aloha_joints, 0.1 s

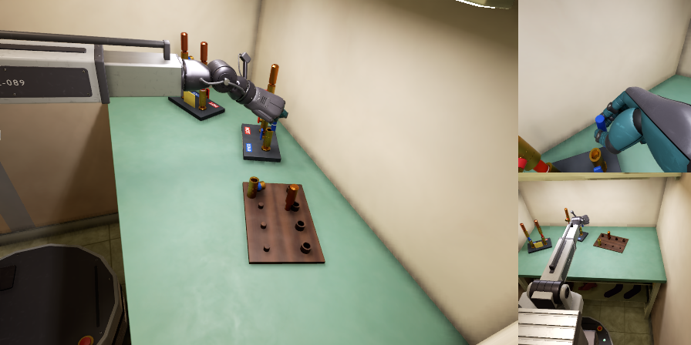R joints 2 88 135 -7 -31 68, 856 -1 187, 56 47 -68, 65 -76 1, 10, tips 15 35 122, 24 59 122, 7 60 123, -8 29 64, -17 31 56. Torso joints 634. Base. Camera 422 -683 605, 40 66 -64, 90 -41 15
[0.028, 1.535, 0.135, -0.119, -0.541, 1.194, 0.10, 0.015, 0.035, 0.122, 0.024, 0.059, 0.122, 0.007, 0.060, 0.123, -0.008, 0.029, 0.064, -0.017, 0.031, 0.056, 0.634, 0.000, 0.000, 0.000]

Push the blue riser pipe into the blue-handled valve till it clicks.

[0.018, 1.533, 0.137, -0.136, -0.540, 1.216, 0.00, 0.015, 0.051, 0.116, 0.023, 0.054, 0.121, 0.006, 0.051, 0.120, -0.008, 0.029, 0.063, -0.016, 0.031, 0.057, 0.634, 0.000, 0.000, 0.000]
